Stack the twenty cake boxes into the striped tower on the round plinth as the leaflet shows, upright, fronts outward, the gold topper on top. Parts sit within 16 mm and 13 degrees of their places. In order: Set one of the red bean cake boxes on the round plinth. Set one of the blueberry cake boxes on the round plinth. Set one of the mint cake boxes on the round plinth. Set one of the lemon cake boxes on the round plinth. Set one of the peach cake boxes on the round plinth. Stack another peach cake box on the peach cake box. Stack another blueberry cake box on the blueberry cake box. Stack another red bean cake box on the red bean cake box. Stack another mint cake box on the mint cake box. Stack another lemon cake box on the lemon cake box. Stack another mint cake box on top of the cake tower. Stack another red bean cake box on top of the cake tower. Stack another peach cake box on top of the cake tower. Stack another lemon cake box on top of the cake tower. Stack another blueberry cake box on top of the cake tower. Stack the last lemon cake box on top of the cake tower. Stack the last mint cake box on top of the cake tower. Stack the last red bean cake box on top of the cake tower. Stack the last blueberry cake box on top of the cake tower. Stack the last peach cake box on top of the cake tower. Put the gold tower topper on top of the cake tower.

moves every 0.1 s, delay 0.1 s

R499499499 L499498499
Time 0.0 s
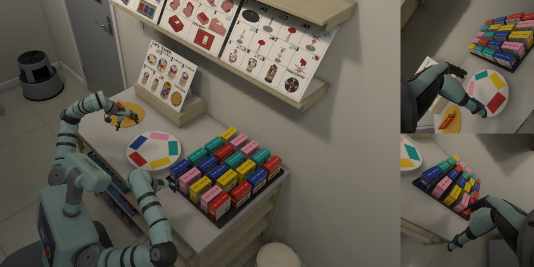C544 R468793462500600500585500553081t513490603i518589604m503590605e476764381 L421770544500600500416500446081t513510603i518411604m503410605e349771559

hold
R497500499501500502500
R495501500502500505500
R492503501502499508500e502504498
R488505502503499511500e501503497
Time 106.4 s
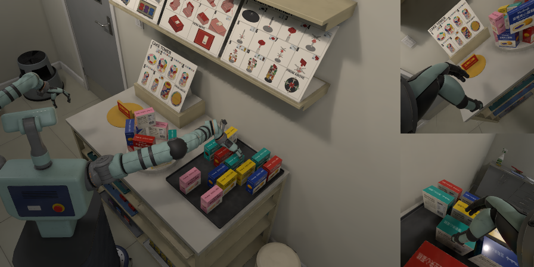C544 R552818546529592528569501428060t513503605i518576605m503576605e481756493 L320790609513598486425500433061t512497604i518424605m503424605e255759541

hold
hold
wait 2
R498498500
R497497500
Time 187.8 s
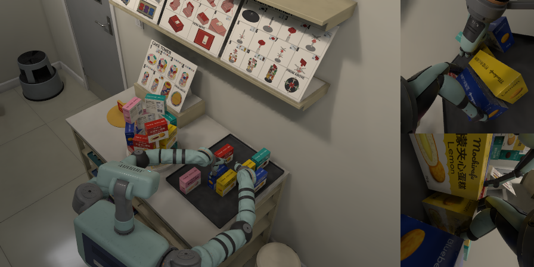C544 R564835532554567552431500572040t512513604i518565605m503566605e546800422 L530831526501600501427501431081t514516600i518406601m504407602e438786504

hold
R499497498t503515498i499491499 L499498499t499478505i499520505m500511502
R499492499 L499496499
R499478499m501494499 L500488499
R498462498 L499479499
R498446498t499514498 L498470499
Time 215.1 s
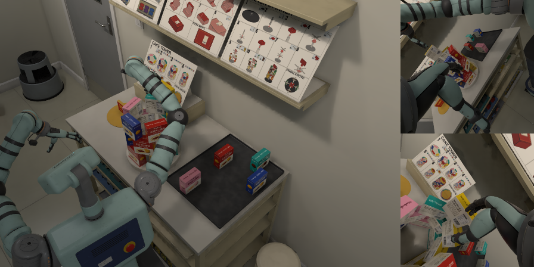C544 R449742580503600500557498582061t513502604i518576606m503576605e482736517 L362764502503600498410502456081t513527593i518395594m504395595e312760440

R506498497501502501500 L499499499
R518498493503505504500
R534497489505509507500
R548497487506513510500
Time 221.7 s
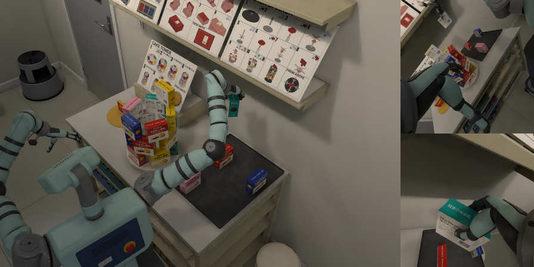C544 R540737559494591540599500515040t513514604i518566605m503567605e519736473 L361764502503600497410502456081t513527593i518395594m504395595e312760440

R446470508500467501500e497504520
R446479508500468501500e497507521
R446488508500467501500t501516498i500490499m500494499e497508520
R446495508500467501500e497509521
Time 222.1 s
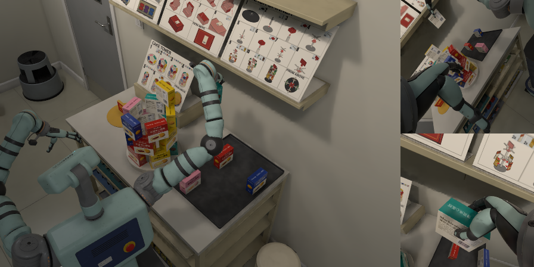C544 R516725562476592532580500559040t513513604i518566605m503566605e518736480 L361764502503600498410502456081t513527593i518395594m504395595e312760440

R445497508501467501500e495510523
R445498508500467501500t501516497
R445499509500467501500
R444499509500467501500
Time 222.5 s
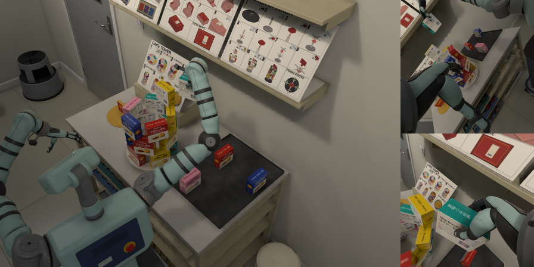C544 R490725566462591515538500593040t513513605i518566605m503566605e514741492 L361764502503600498410502456081t513527593i518395594m504395595e312760440

R444499508500467501500
R445499508500468501500e468514548
R448499508500470500500e465509541
R453498506500473500500
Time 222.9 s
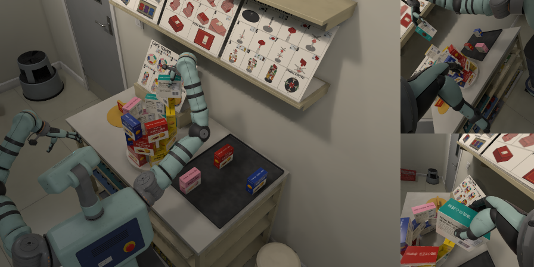C544 R469725569459591498496500600040t513513605i518566605m503566605e505746507 L361764502503600498410502456081t513527593i518395594m504395595e312760440

R461498504500477500500
R469498503500482500500
R477498501500487501500
R484498500500491501500
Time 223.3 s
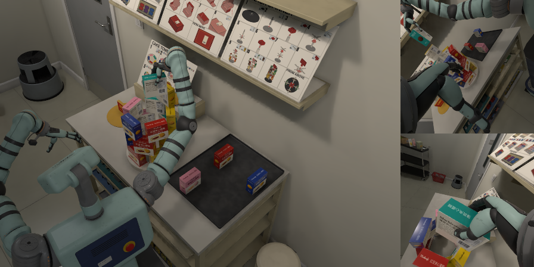C544 R452725571462591484463501593040t513513605i518566605m503566605e490746518 L361764502503600498410502456081t513527593i518395594m504395595e312760440

R492498499
R497498499501499500500
hold
R500498498500500500500
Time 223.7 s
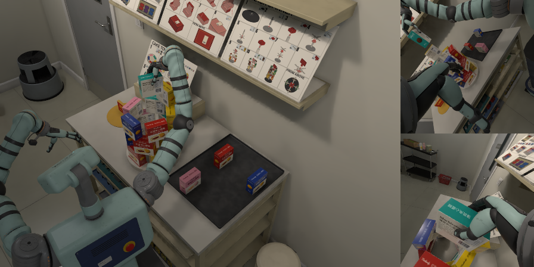C544 R450725572463591483459500591040t513513605i518566605m503566605e488746519 L361764502503600498410502456081t513527593i518395594m504395595e312760440

hold
hold
B503500500
B513499500
B527497500
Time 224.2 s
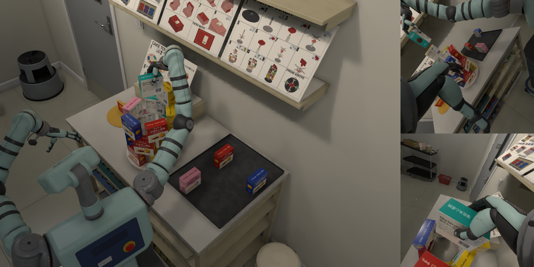C544 R450725572463591483459500591040t513513605i518566605m503566605e488746520 L361764502503600498410502456081t513527593i518395594m504395595e312760440

B539496500
B547495500
B550495500
B549495500
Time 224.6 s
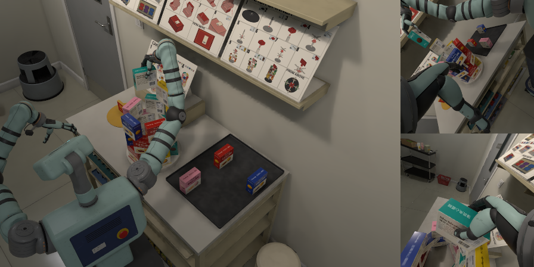C544 R437726592463591482459501591040t513513605i518566605m503566605e476746538 L349765522504600497410502456081t513527593i518395594m504395595e301760459

B543496499
B534497500
B521498500
hold
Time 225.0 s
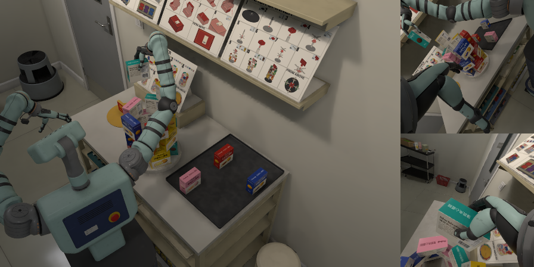C544 R430725603463591483459501591040t513513605i518566605m503566605e470746549 L342765534503600497410502457081t513527593i518395594m504395595e293760470

hold
hold
hold
hold
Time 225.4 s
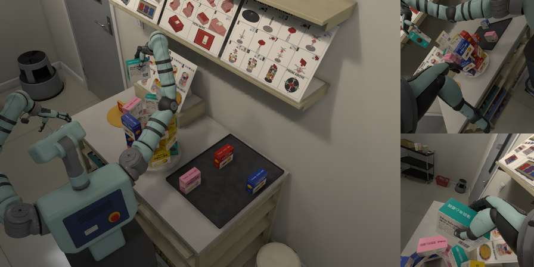C544 R431724602463591483459500591040t513513605i518566605m503566605e469746551 L343764533503600498410502457081t513527593i518395594m504395595e292760471

hold
hold
hold
hold
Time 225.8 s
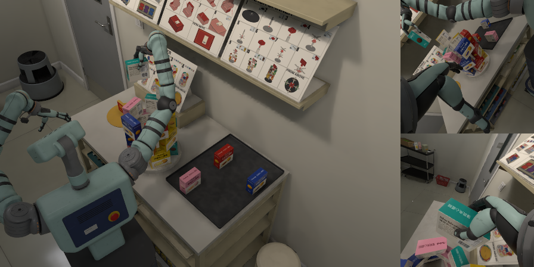C544 R430725603463591483459500591040t513513605i518566605m503566605e469746551 L342764534503600497410502457081t513527593i518395594m504395595e292760471

hold
R501505498501499499500
R501514498502498499500
R502527498
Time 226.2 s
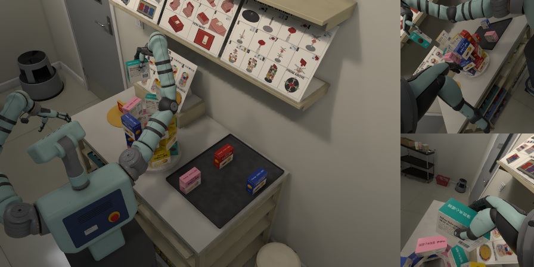C544 R431728603464592484458499591040t513513605i518566605m503566605e472748550 L342764534503600498410502457081t513527593i518395594m504395595e293760471

R502537497t500515498i499491499
R502540497500500499500e527521487
R501537497e520520490
R500531497
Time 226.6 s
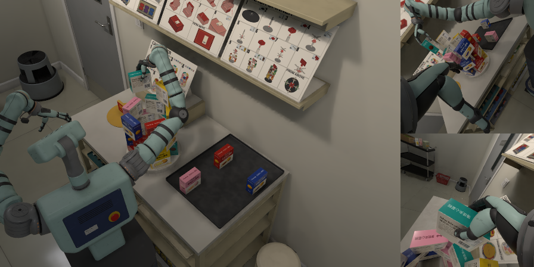C544 R431744603465592484458499591041t513513605i517566605m503566605e482755546 L342764534503600498410502457081t513527593i518395594m504395595e293760471

R499526498
R499519498t501515497
R501513498
R501506497
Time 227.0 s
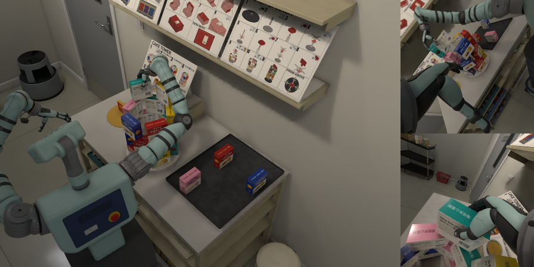C544 R431755603465592484458499591041t513513605i517566605m503566605e487765544 L342764534503600497410502457081t513527593i518395594m504395595e292760471

R500502497t501511498i500493499m501496499
R500500497t500504500i500498500m500498500
Rt500499500i500501500m500501500
R500499498t500499500m500501500
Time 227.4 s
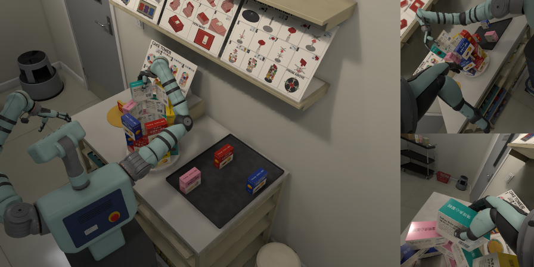C544 R431756603465592484457499590044t513511605i517568606m503568605e487766544 L342764534503600498410502457081t513527593i518395594m504395595e292760471

Rt500499500i500502500m500502500
Rt500498500i500503500m500503500
Rt500494500i500506500m500506500
Rt500491500i500507500m500507500
Rt500493500
Rt500497500
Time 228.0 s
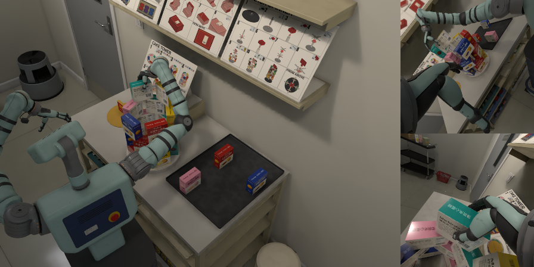C544 R431756603465592484457500590057t513505605i517574606m503574606e487766544 L342764534503600498410502457081t513527593i518395594m504395595e293760471

R500496498
R500492498
R500483497
R499476497
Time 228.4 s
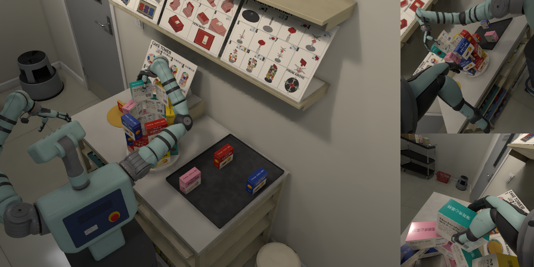C544 R431754603465592484457500590060t513503605i517576606m503576605e486763544 L342764534503600498410502457081t513527593i518395594m504395595e293760471

R500473498
R500476498
R500482498
R500488498
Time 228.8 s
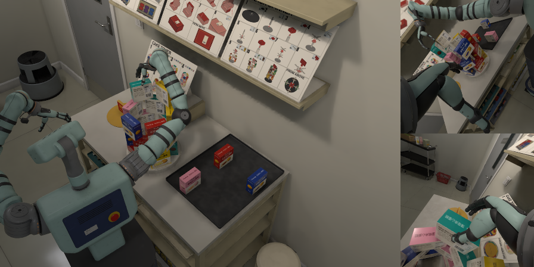C544 R431744603465592484457500590060t513503605i517576606m503576605e484755544 L342764534503600498410502457081t513527593i518395594m504395595e293760471

hold
hold
hold
hold
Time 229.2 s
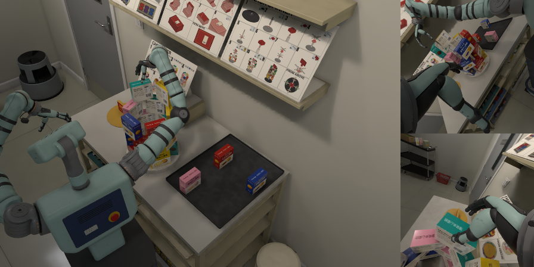C544 R431742603465592484457500590060t513503605i517576606m503576605e483754544 L342764534503600498410502457081t513527593i518395594m504395595e293760471

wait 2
R501499499
hold
R500499498
hold
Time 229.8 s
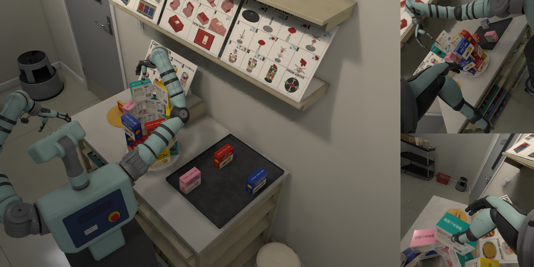C544 R431743603465592484457500590060t513503605i517576606m503576605e483754544 L342764534503600498410502457081t513527593i518395594m504395595e293760471

hold
B500500499
B499501493
B498503483
B497506472
B496508462
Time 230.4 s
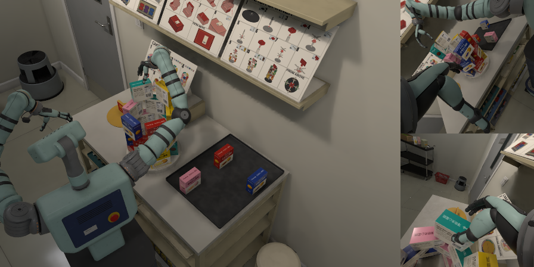C544 R435743602464592485460500592060t513503605i517576606m503576605e486754541 L344764535503600497409502459081t513527593i518395594m504395595e293760473

B496509453
B495510444
B494512437
B493513431
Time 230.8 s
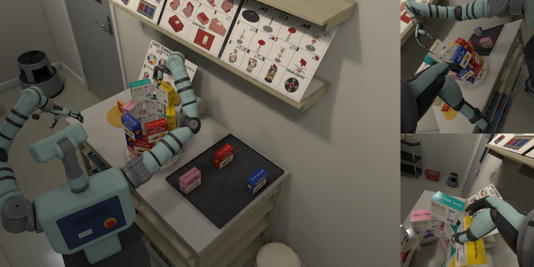C544 R460743589462592491475500597060t513503605i517576606m503576605e502754518 L359764538503600497403502474081t513527593i518395594m504395595e300760488

B493514427
B493515423
B492515422
B492515423
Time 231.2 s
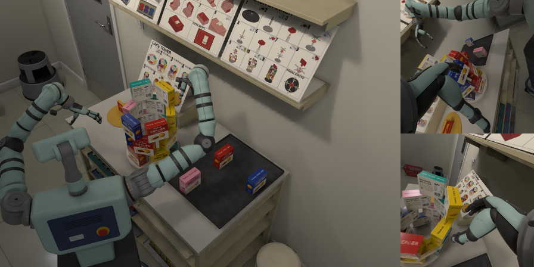C544 R490743566461592500498499600060t513503605i517576606m503576605e515754487 L380764539502600496400502497081t513527593i518395594m504395595e311760504

B493515424
B493514427
B493513431
B494512437
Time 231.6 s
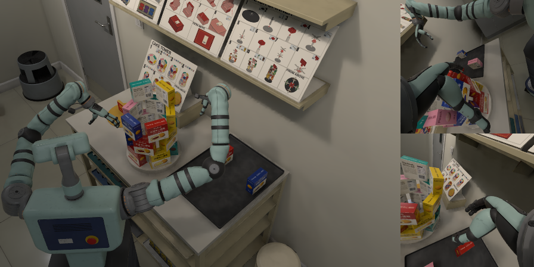C544 R514743536462592509521499598060t513503605i517576606m503576605e520754454 L401764535501600496402502520081t513527593i518395594m504395595e326760517

B495511445
B495509454
B496507463
B497505473
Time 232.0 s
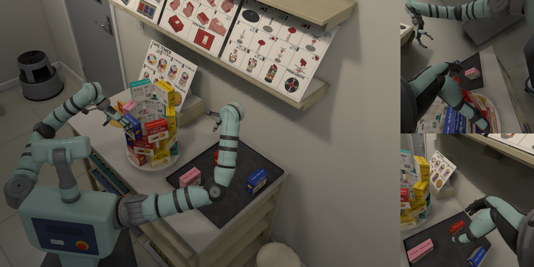C544 R526743513464592515536499593060t513503605i517576606m503576605e519754433 L415764530500600496406502535081t513527593i518395594m504395595e337760523

B499503483
hold
hold
hold
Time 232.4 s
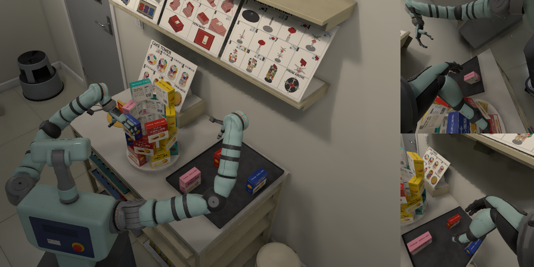C544 R529743506465592516540500592060t513503605i517576606m503576605e519754429 L418764528500600496408502539081t513527593i518395594m504395595e339760525

hold
hold
hold
hold
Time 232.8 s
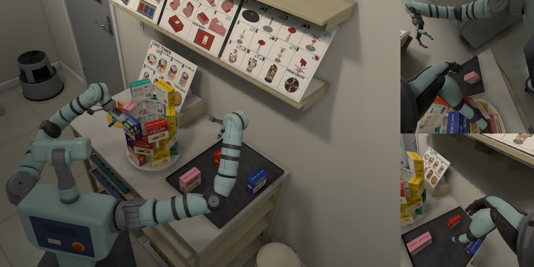C544 R529743507465592516540499592060t513503605i517576606m503576605e519754429 L418764528500600496408502539081t513527593i518395594m504395595e339760525

hold
R499505504499497498500
R500513510498493495500
R501526520497488489500
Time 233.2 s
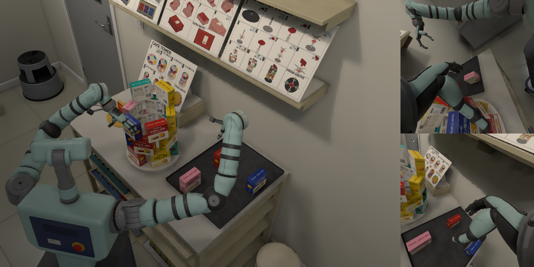C544 R530746509467594513535500594060t513503605i517576606m503576605e519756432 L418764528500600496408502539081t513527593i518395594m504395595e339760525

R502538529496483485500
R503546534496479482500
R504550537497477480500
R503550537499477480500
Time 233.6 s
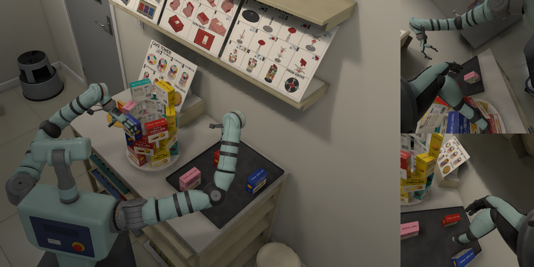C544 R532766523490600501505499600060t513503605i517576606m503576605e519768445 L418764529500600496408502539081t513527593i518395594m504395595e339760525

R503550536501476479500
R503551535503476479500e489538530
R504551535505477480500
R504551535507477481500
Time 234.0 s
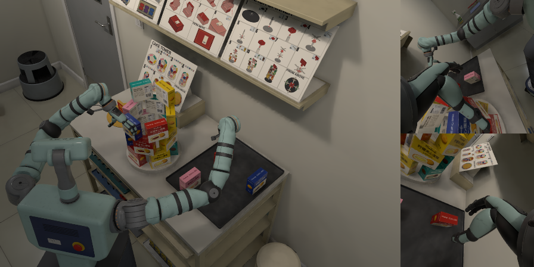C544 R535789540519598507469499595060t513503605i517576606m503576605e514783458 L418764528500600496408502539081t513527593i518395594m504395595e339760525

R504550534508478481500
R504545529508480483500
R504538524508483486500
R503530520508486489500
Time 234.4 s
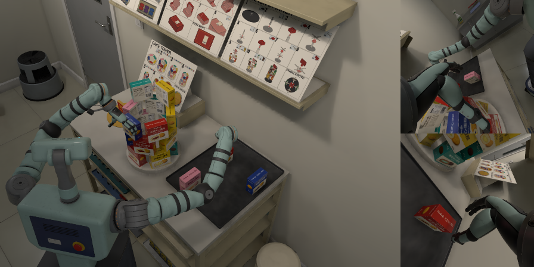C544 R537808553536590524443500582060t513503605i517576606m503576605e510793463 L418764528500600496408502539081t513527593i518395594m504395595e339760525

R502523515507489492500
R501515509505493494500
R500508505503496496500
R500502501
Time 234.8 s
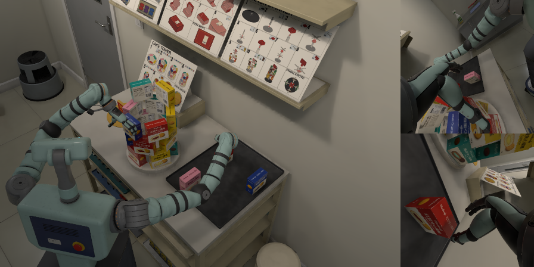C544 R538818560541583538431501573060t513503605i517576606m503576605e506798466 L418764528500600496408502539081t513527593i518395594m504395595e339760525

R499499499501500500500
hold
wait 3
R499497499
R499496498
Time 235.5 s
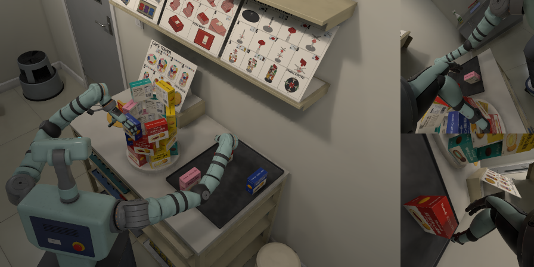C544 R539818560540583538431500573060t513503605i517576606m503576605e506799466 L418764528500600496408502539081t513527593i518395594m504395595e339760525

hold
hold
hold
R499504499
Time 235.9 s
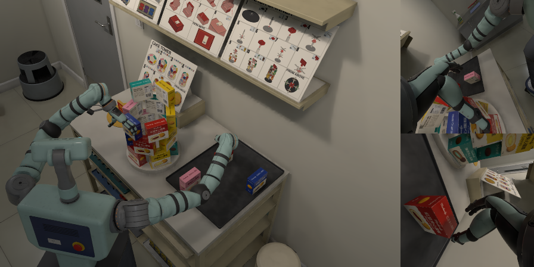C544 R539818560540583539431500573060t513503605i517576606m503576605e506799466 L418764528500600496408502539081t513527593i518395594m504395595e339760525

R499512500
R498521499
R498527499t500502500i500498500m500497500
R499526499t500508500i500493500m500492500
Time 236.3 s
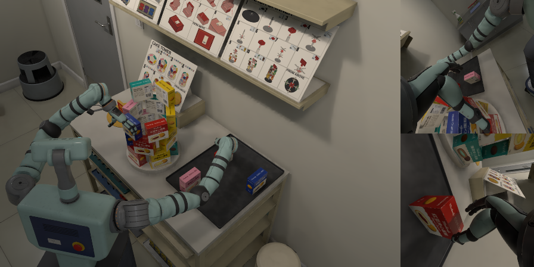C544 R539827561540583539431500573060t513503605i517575606m503575606e504802466 L418764528500600496408502539081t513527593i518395594m504395595e339760525

R498520499t500511500i500489500m500488500
R498513498t500502500i500497500m500499500
R498507498t500507499i500496499m500497499
R499503499t501517497i500491498m501495498
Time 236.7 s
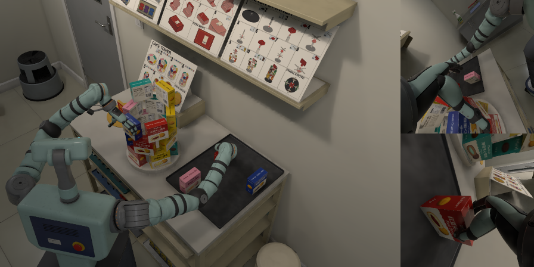C544 R539834560540583539431500573046t513510605i517569605m503569605e503805465 L418764528500600496408502539081t513527593i518395594m504395595e339760525

R499499499t502528494i500482497m501489498
Rt502527493i500482497
Rt502528492i500480496m500487498
Rt502526494i499482497m500489498
R498496499t502523494i499484497
R498492499t501520496i499487498m500491498
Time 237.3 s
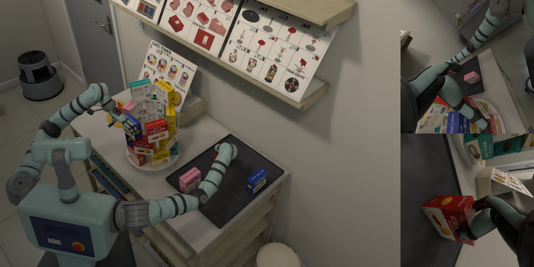C544 R539835561540583539431500573039t513514605i517566605m504566605e503805466 L418764528500600496408502539081t513527593i518395594m504395595e339760525

R499478499t501516497i500490499m500493499
R499462498t500513498i500492499m500495499
R498446498t500510498i500494499
R497435499t500509499i500494499m500496499
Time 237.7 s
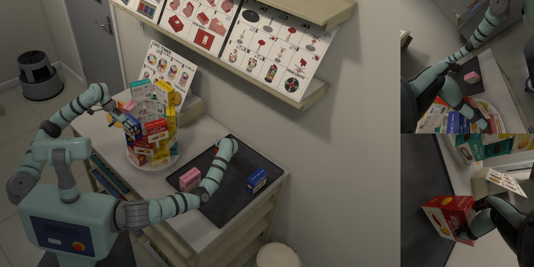C544 R539820561541583539431500573041t513513605i517566605m503566606e505800466 L418764528500600496408502539081t513527593i518395594m504395595e339760525

R494431499
R488430499500499500500t500514498i500492499m500495499
R476430500500497500500t501517497i500491499m500494499
R463430501500496500500t501518497i500490499
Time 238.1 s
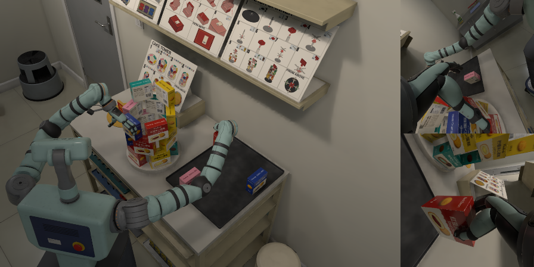C544 R533790561540583539430500571041t513512605i518566605m503566605e507785470 L418764528500600496408502539081t513527593i518395594m504395595e339760525

R452430501500495500500
R446430502500494500500
R444430502500493500500
R444431502500493501500t501516497
